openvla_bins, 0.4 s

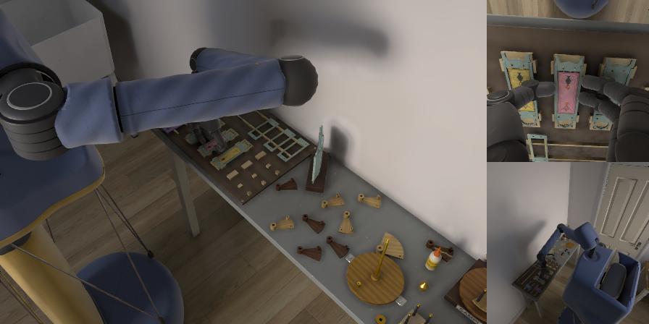R -116 -63 1675, 7 66 75, -65 -54 54, 37, tips 0 -31 159, 15 29 161, -15 28 161. Base. Camera 2033, -5 -66 -75

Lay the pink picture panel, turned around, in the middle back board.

140 119 132 128 128 128 61 128 129 128 128 127 127 128 128 128 128 128 128
